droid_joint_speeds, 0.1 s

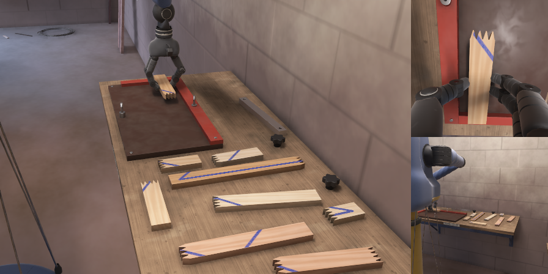R joints 92 -1 -118 83 -63 6 5, 727 184 883, -2 0 -100, -99 16 2, 39, tips 0 -31 175, 15 30 177, -15 30 178. Torso joints 825. Base. Camera 202 -1236 1475, 39 79 -48, 90 -43 2

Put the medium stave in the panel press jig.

[-0.06, -0.02, -0.03, -0.05, 0.03, -0.04, -0.03, 0.84, 0.000, 0.000, 0.000, 0.000, 0.000, 0.000, 0.000, 0.000, 0.000, 0.001, 0.000, 0.000, 0.00]
